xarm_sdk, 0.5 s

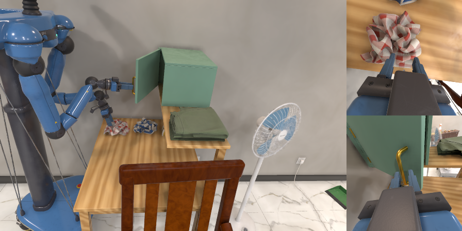R 483 93 432, 94 31 -14, 31 -95 0, 24. L 333 231 83, 31 0 -95, 1 -100 0, 50. Base. Camera 570 -1182 932, 14 87 -47, 99 -10 10
right.set_servo_cartesian([482.6, 93.0, 432.5, 179.4, -81.9, 18.6])
right.set_gripper_position(216)
left.set_servo_cartesian([332.8, 230.8, 83.0, 179.9, -18.2, 0.8])
left.set_gripper_position(451)
base.move(0.0, 0.0, 0.0)

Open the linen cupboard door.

right.set_servo_cartesian([467.4, 27.2, 449.8, 181.1, -82.5, 33.0])
right.set_gripper_position(112)
left.set_servo_cartesian([332.7, 230.7, 83.1, 179.9, -18.2, 0.8])
base.move(-0.1, 0.0, 0.0)
